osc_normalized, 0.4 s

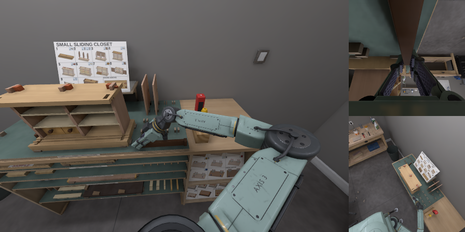R 637 158 46, -1 72 -70, -100 -1 0, 13. Base. Camera 243 -5 510, 80 -4 -60, -6 -100 0

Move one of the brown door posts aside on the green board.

[0.000, 0.000, 0.000, 0.005, 0.000, 0.000, 0.36, 0.000, 0.000, 0.000]
